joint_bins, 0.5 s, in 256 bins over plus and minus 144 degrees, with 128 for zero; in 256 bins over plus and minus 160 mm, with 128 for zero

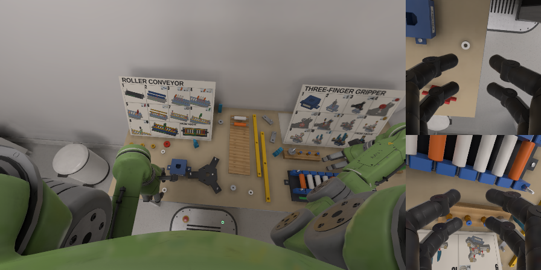R joints 52 2 53 46 131 147 -36, 374 -506 116, 1 25 -97, -30 93 24, 27, tips 19 -21 147, 18 22 147, -18 21 147, -18 -21 147. L joints -7 -63 49 128 63 -152 74, 216 179 161, 0 0 -100, -100 -6 0, 33, tips 18 25 146, 18 -25 147, -18 -25 147, -18 25 147. Torso joints 762. Base. Camera 95 4 810, 47 4 -88, 8 -100 0

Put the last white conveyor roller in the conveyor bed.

111 123 129 135 130 124 128 55 128 128 128 128 128 128 128 128 128 128 128 128 128 128 128 128 128 128 128 67 128 128 128 128 128 128 128 128 128 128 128 128 128 128 128 128
